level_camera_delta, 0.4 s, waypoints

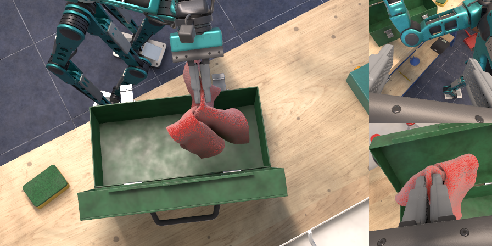R -17 1094 424, 10 56 -82, -99 0 -11, 8. L -47 1008 969, -32 54 -78, -87 16 47, 94. Camera 1463, -4 95 32, 100 5 0

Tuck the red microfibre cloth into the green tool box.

R500500499500500500496
